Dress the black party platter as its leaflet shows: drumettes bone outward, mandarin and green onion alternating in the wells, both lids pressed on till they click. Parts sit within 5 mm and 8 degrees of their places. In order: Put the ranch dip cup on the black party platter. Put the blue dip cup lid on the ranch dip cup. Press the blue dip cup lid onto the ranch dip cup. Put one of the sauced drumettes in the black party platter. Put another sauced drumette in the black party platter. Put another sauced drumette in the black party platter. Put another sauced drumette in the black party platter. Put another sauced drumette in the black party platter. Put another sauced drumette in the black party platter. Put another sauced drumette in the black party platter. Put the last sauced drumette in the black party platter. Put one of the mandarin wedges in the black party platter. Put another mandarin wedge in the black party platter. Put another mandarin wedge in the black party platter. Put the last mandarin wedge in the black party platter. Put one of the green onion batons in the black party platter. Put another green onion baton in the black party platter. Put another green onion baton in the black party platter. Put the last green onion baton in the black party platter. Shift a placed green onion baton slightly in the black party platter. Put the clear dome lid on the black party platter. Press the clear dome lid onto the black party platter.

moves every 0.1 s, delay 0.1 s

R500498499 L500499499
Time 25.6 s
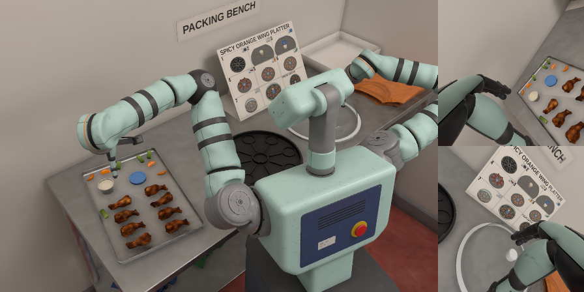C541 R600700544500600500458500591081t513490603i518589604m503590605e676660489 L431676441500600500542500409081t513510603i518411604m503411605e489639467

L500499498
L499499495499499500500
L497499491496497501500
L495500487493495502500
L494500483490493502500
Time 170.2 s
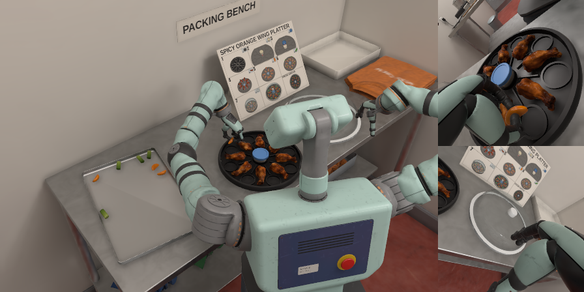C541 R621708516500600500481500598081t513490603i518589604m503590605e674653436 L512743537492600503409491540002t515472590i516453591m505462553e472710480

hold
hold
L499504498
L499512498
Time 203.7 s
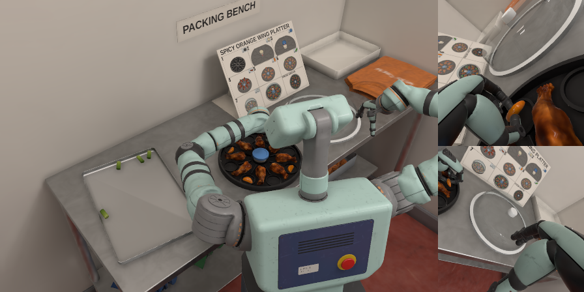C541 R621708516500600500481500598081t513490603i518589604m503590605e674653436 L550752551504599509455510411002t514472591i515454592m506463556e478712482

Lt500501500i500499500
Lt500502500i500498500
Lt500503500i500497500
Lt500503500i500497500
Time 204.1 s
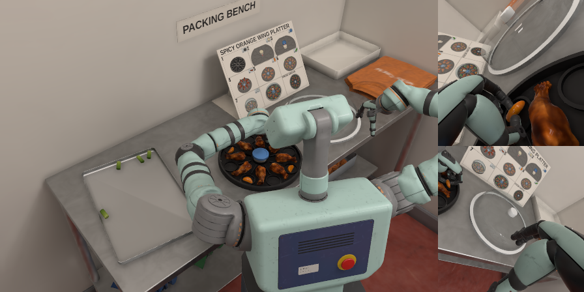C541 R621708516500600500481500598081t513490603i518589604m503590605e674653436 L550753551504599509455510411003t514473591i515452592m506463556e478712482

L500499499t500504500i499494500m500501502
Lt500501500m500501504
Lm500500504
L499498499i500498500m500500504
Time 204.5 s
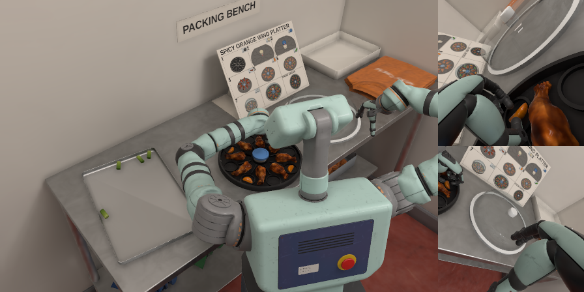C541 R621708516500600500481500598081t513490603i518589604m503590605e674653436 L550753551505599509455510411009t514477591i515447592m506463558e478712482

hold
hold
hold
L499493499i500499500
L499486498i500500499
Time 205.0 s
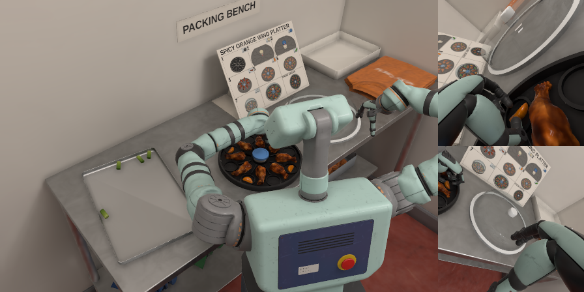C541 R621708516500600500481500598081t513490603i518589604m503590605e674653436 L550753551504599509455510411009t514476591i515445592m506463562e478712482

L500476498
L499470499
L499474499
L499482499i500500501
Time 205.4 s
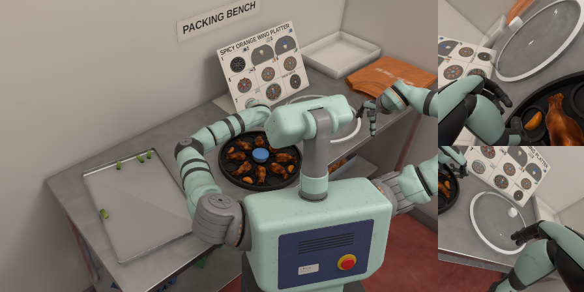C541 R621708516500600500481500598081t513490603i518589604m503590605e674653436 L550743551504599509455510411009t514476591i515445591m506463562e477708482

L499491499
hold
hold
L500498498t501500501i500499502m499500501
Lt501505507i499492508m499499510e500497500
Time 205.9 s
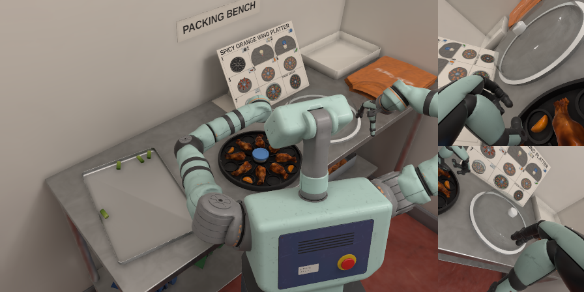C541 R621708516500600500481500598081t513490603i518589604m503590605e674653436 L550740551505599509455510411009t514476591i515445592m506463562e477705483

Lt500518513i500479513m498491527
Lt500527512i502471510m498467539
Lt499527506i504476504m499450532
Lt498518501i503488500m500461517
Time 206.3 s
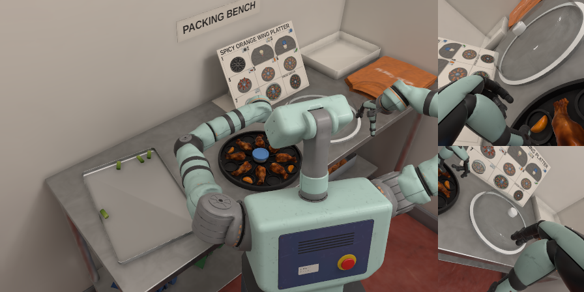C541 R621708516500600500481500598081t513490603i518589604m503590605e674653436 L550740551504599509455510411039t514492603i514425605m504455589e477704483

Lt498510499i502495499m501474503
Lt499504499
hold
Lt500495501i500501501m500501500
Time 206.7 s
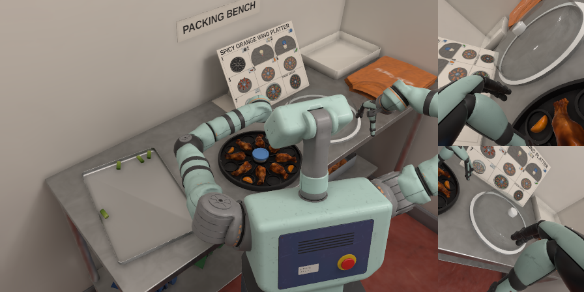C541 R621708516500600500481500598081t513490603i518589604m503590605e674653436 L550740551505599509455510411081t513510603i518411604m504413606e477704483

L499495499t500488501i500507501m500508500
L499490499t500488501i500511501m500512500
L495489498500498500500t500488500i500513500m500511500
L488491496500496500500t500489500i500511500m500512500
